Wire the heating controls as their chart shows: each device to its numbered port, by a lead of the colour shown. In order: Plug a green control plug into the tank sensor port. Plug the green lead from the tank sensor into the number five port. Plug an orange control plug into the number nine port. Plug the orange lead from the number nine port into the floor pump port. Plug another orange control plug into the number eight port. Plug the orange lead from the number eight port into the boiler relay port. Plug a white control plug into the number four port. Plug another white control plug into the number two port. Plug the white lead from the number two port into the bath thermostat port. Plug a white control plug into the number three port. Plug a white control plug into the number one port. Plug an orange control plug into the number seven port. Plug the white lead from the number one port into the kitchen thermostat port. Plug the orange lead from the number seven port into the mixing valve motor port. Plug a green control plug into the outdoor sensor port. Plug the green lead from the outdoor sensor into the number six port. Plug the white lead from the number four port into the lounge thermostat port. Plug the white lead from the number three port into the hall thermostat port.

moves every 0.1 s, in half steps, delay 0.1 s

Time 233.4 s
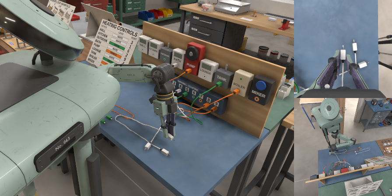C532 R532661447516597480426498432014e446632498

R461468563491462507500e435488489
R459484565489462507500e433496487
R458490567491462507500e431502486
R458490569491462505500e433506485
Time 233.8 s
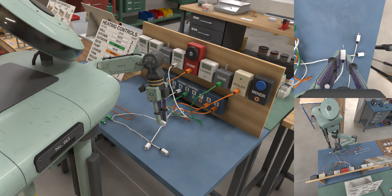C532 R524655460518596478448490415014e433630496

R460490567491462505500e440506483
R460490567489462505500e444506482
R460492567490462503500e448506481
R460490567490462503500e446502478
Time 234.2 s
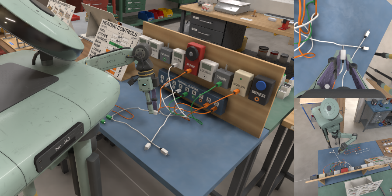C532 R515653475522594476474482405014e420631492

R458490569490462501500
R460490569490462501500
R466492568492462501500
R476494569492462501500
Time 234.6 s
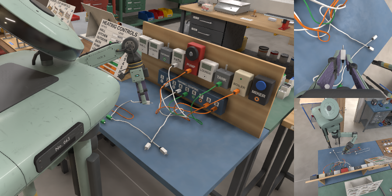C532 R506651489529593475501474404014e410633488

R496498570490464499500e491496495
R518500571490462497500e508492503
R537504566490462497500e517492508
R550506562493462495500
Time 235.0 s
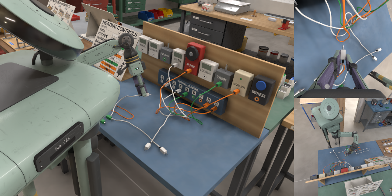C532 R507650504536590477527466410014e408632487

R556506560493460495500
R558508559493460495500
R560508559493462493500e534498515
R560512559493464491500e531498512
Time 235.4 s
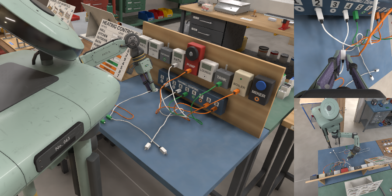C532 R518652517545588483550459423014e415632490

R560516551495470493500
R559520543497478495500
R548520529501488496500
R538518517
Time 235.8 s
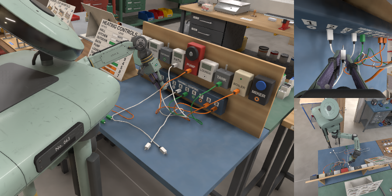C532 R530655528551585488562454436014e423632493

R529514512
R523512509
R514508504
R506502501
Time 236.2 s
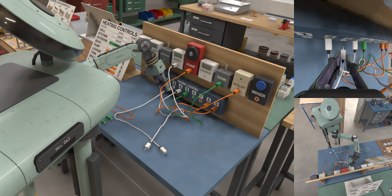C532 R535658530551585489562454436014e428634495

R502500500
hold
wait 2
R502498502
R503498505500498500500
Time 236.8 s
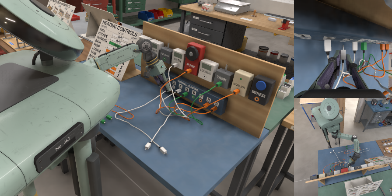C532 R536659531552585489562454436014e429634495

R505498507
R507498509
R511500510
R513500510e514488502
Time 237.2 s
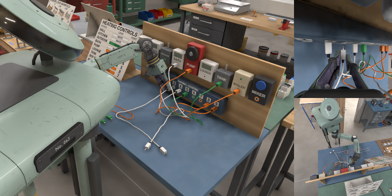C532 R537658532552585490563454437014e430634496

R512500512500498500500e514488502
R514500514e518498504
R514500514
R514500514
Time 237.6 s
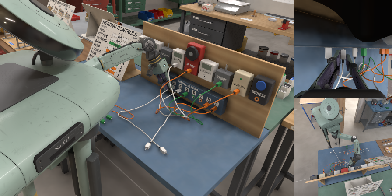C532 R539658534551585489563454437014e433632496

R514500514
hold
R507500507
R503500505
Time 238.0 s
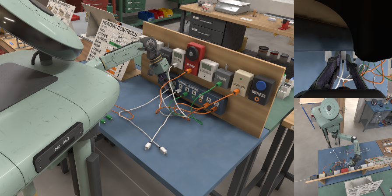C532 R540658535551585489563454437014e436632497

R502500502
R498500498
hold
hold
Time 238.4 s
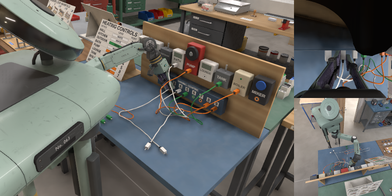C532 R540658535552585490563455437014e434633497

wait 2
R498500500500502500514
R498500500500502500507
hold
R500500500
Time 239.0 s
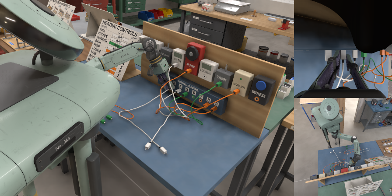C532 R540658535552585490563455437018e434633497

R498498498
R496496497
R485484492
R468470483500504502500
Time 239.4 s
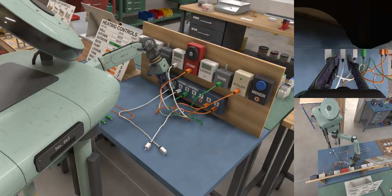C532 R539658535552585490563454437021e434633496

R445462478503516505500e467478489
R426466480509534507500e469478490
R411480488513550510505e471488490
R398498496513558510500e467498489
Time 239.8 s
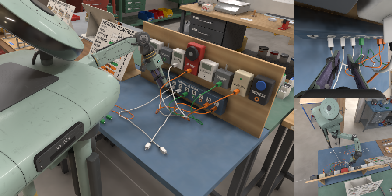C532 R529651531548587487556458428021e427629494

R387510502515562510500
R386514504517562508500
R388516507519562507500e450496479
R388516507520562505500e444468470
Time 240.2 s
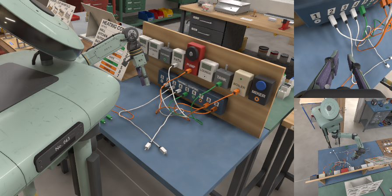C532 R506652530535591480522471407026e419631492

R386514504518562502500e441460463
R386514504518562501500e439468459
R392516505518560499500e441474457
R392518505519562497500e442482455
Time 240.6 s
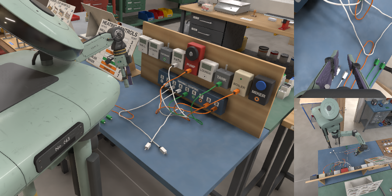C532 R482655532524595480479485403026e406625484

R409522503517556494500e450502465
R435528501513548494500e460508470
R460528500509534495500e475498478
R478526499504518499500e484500486
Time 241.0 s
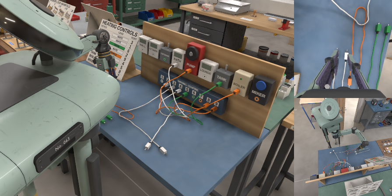C532 R463660532521596483441498419026e395624475

R488522498
R492518497
R494512497
R496506499
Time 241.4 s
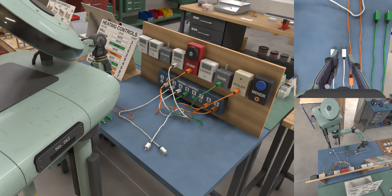C532 R460665532520596483435500424026e392625473

hold
hold
hold
R500504500
R500508498
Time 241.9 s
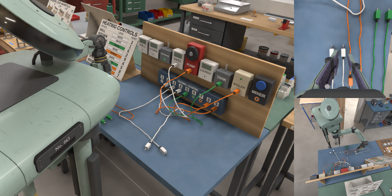C532 R459665532520596483435500424026e391625473

R498516498500498500500
R498520498
R498524500500498500500
R498524500
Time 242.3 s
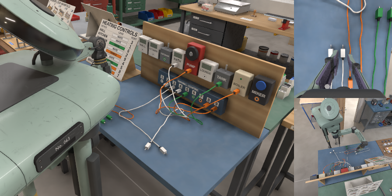C532 R459668531520596483436500423026e391627473

R498520500
R500514500e498498498
R500508500e498496498
hold
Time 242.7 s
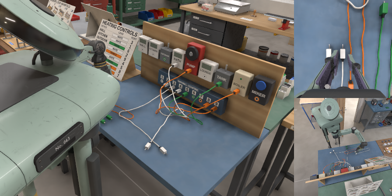C532 R459673531520596483436500423026e390629473

hold
R500502500500500500474
hold
hold
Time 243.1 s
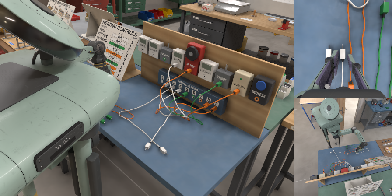C532 R459673531520596483436500423025e390629472

hold
hold
hold
hold
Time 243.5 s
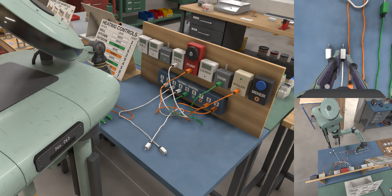C532 R459673531520596483436500423014e390629473

hold
hold
hold
R504492503
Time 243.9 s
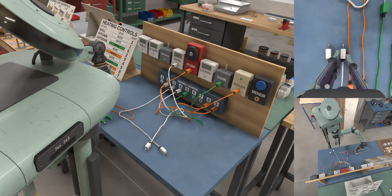C532 R459673531520596483436500423014e390629473

R508482503500498500500
R516464504500492500500
R525448506500482500500
R547448509500460500500e521460507
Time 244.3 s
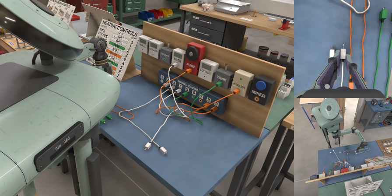C532 R461668532521596484440500420014e391627473

R569456512500440500500e525454508
R585470514502430500500e531456510
R597480514502428500500e538458515
R601486514500426500500
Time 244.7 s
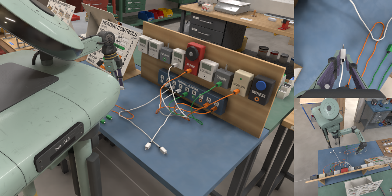C532 R476659535525597494479500402014e397618475

R601486514500426500500e552480530
R597488516502428498500e556498534
R601486516502426498500e565500537
R601488516502426498500e577502541
